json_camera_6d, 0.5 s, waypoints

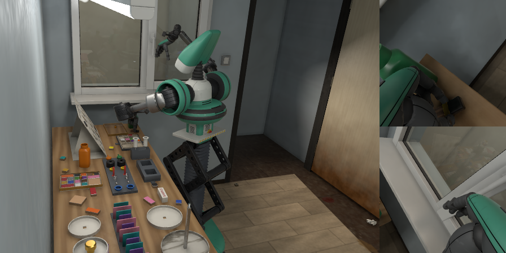R -190 -481 2326, -8 93 36, -76 -29 57, 96, tips 15 -12 123, 21 106 124, 4 106 125, -13 107 122, -28 104 102. L -388 22 2378, -8 93 35, 2 35 -94, 10, tips 15 -27 124, 16 -60 126, 6 -44 67, -10 -41 60, -21 -40 54. Base. Camera 933, 9 -93 -36
{"right": {"position": [-0.190, -0.481, 2.326], "rotation": [-0.639, 0.228, -0.735, -0.765, -0.293, 0.574], "gripper": 0.096, "thumb": [0.015, -0.012, 0.123], "index": [0.021, 0.106, 0.124], "middle": [0.004, 0.106, 0.125], "ring": [-0.013, 0.107, 0.122], "little": [-0.028, 0.104, 0.102]}, "left": {"position": [-0.388, 0.022, 2.378], "rotation": [0.996, 0.069, 0.050, 0.023, 0.353, -0.935], "gripper": 0.010, "thumb": [0.015, -0.027, 0.124], "index": [0.016, -0.060, 0.126], "middle": [0.006, -0.044, 0.067], "ring": [-0.010, -0.041, 0.060], "little": [-0.021, -0.040, 0.054]}, "base": [0.000, 0.000, 0.000]}

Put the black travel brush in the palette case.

{"right": {"position": [-0.189, -0.481, 2.325], "rotation": [-0.631, 0.229, -0.741, -0.771, -0.293, 0.566], "gripper": 0.096, "thumb": [0.015, -0.012, 0.123], "index": [0.021, 0.106, 0.124], "middle": [0.004, 0.106, 0.125], "ring": [-0.013, 0.107, 0.122], "little": [-0.028, 0.104, 0.102]}, "left": {"position": [-0.363, -0.005, 2.314], "rotation": [0.960, 0.151, -0.236, -0.271, 0.284, -0.920], "gripper": 0.000, "thumb": [0.016, -0.039, 0.121], "index": [0.018, -0.047, 0.122], "middle": [0.006, -0.044, 0.063], "ring": [-0.011, -0.042, 0.057], "little": [-0.021, -0.042, 0.051]}, "base": [0.000, 0.000, -0.001]}
